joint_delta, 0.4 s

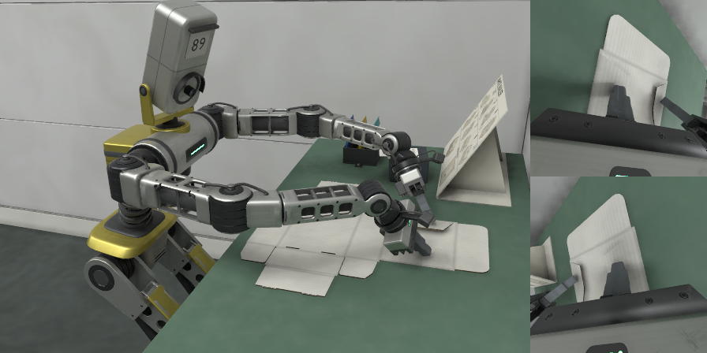R joints 90 18 -90 49 -82 49 -144, 702 -80 24, 51 43 -75, -1 -87 -50, 0. L joints 90 18 -91 48 -80 49 -146, 701 80 24, 50 -43 -75, 0 -87 49, 0. Torso joints 231. Base. Camera 749 -1189 661, -33 86 -39, 94 34 -4

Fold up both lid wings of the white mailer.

R575528493512495605477514 L581558494561500611520515 B500500500
